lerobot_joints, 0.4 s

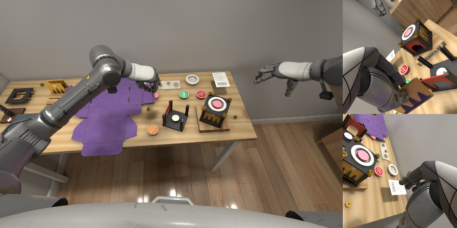R joints 14 48 3 120 67 -80 -29, 585 -375 1045, 25 -7 -97, 56 82 9, 104, tips 9 -10 133, 25 112 135, 7 113 135, -11 113 131. L joints 31 39 -31 120 61 -69 -26, 592 112 1001, 26 -8 -96, -17 98 -12, 0, tips 17 -42 134, 25 -58 135, 7 -57 135, -11 -47 60. Torso joints 824. Base. Head 3 56. Camera 126 3 1511, 56 3 -83, 5 -100 0
{"right_j1.pos": 14.2, "right_j2.pos": 47.8, "right_j3.pos": 2.9, "right_j4.pos": 120.4, "right_j5.pos": 66.7, "right_j6.pos": -80.4, "right_j7.pos": -29.1, "right_grip.pos": 100, "right_thumb_x.pos": 8.8, "right_thumb_y.pos": -10.0, "right_thumb_z.pos": 133.1, "right_index_x.pos": 24.9, "right_index_y.pos": 112.3, "right_index_z.pos": 134.9, "right_middle_x.pos": 6.5, "right_middle_y.pos": 112.7, "right_middle_z.pos": 135.3, "right_ring_x.pos": -11.4, "right_ring_y.pos": 113.1, "right_ring_z.pos": 131.3, "left_j1.pos": 30.8, "left_j2.pos": 39.5, "left_j3.pos": -31.4, "left_j4.pos": 120.1, "left_j5.pos": 61.1, "left_j6.pos": -69.0, "left_j7.pos": -26.1, "left_grip.pos": 0, "left_thumb_x.pos": 17.2, "left_thumb_y.pos": -42.0, "left_thumb_z.pos": 133.6, "left_index_x.pos": 25.1, "left_index_y.pos": -58.0, "left_index_z.pos": 135.0, "left_middle_x.pos": 6.9, "left_middle_y.pos": -57.1, "left_middle_z.pos": 134.9, "left_ring_x.pos": -10.7, "left_ring_y.pos": -47.0, "left_ring_z.pos": 60.2, "t1.pos": 824.4, "forward.pos": 0.0, "left.pos": 0.0, "turn_left.pos": 0.0, "pan.pos": 2.8, "tilt.pos": 56.0}

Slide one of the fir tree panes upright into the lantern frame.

{"right_j1.pos": 14.1, "right_j2.pos": 47.8, "right_j3.pos": 3.0, "right_j4.pos": 120.4, "right_j5.pos": 66.8, "right_j6.pos": -80.4, "right_j7.pos": -29.2, "right_grip.pos": 100, "right_thumb_x.pos": 8.8, "right_thumb_y.pos": -9.9, "right_thumb_z.pos": 133.1, "right_index_x.pos": 24.9, "right_index_y.pos": 112.2, "right_index_z.pos": 134.9, "right_middle_x.pos": 6.5, "right_middle_y.pos": 112.7, "right_middle_z.pos": 135.4, "right_ring_x.pos": -11.4, "right_ring_y.pos": 113.0, "right_ring_z.pos": 131.4, "left_j1.pos": 39.9, "left_j2.pos": 31.8, "left_j3.pos": -38.0, "left_j4.pos": 112.1, "left_j5.pos": 72.8, "left_j6.pos": -74.6, "left_j7.pos": -33.3, "left_grip.pos": 0, "left_thumb_x.pos": 14.7, "left_thumb_y.pos": -56.1, "left_thumb_z.pos": 128.5, "left_index_x.pos": 23.5, "left_index_y.pos": -51.7, "left_index_z.pos": 132.3, "left_middle_x.pos": 6.0, "left_middle_y.pos": -50.2, "left_middle_z.pos": 131.8, "left_ring_x.pos": -10.6, "left_ring_y.pos": -46.3, "left_ring_z.pos": 60.6, "t1.pos": 824.7, "forward.pos": 0.0, "left.pos": 0.0, "turn_left.pos": 0.0, "pan.pos": 2.9, "tilt.pos": 55.9}
